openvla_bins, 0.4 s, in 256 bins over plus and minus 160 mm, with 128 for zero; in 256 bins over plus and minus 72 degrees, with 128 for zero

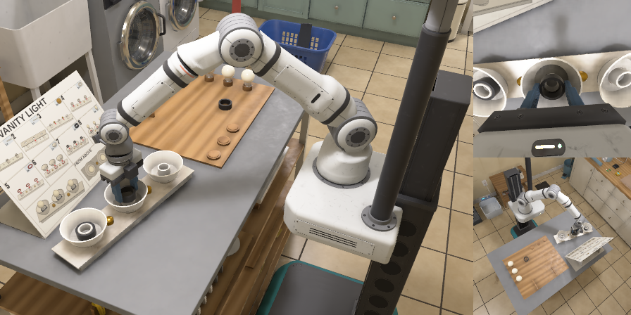R -303 95 1326, -2 76 65, 58 -52 63, 48. Base. Camera 1015, 2 -77 -64

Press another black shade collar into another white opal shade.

128 135 133 128 128 128 89 128 128 128
